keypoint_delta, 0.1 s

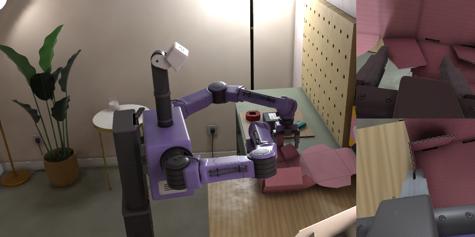R 274 994 1649, -1 90 45, 100 1 -1, 2. L 428 980 1713, 1 100 0, -100 1 2, 89. Base. Camera 1063, -4 42 91, 100 8 0

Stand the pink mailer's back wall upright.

R502506502510502497501502496 L477495497486493500477508500 B500500500
